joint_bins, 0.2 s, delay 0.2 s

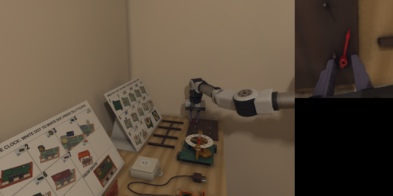R joints 3 73 72 49 -69 -84 24, 860 -326 826, 4 -13 -99, 95 31 0, 26. Torso joints 666. Base. Camera 570 791 1305, 45 -84 -29, -88 -47 -2

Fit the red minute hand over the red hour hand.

128 128 128 128 128 128 128 17 128 128 128 128
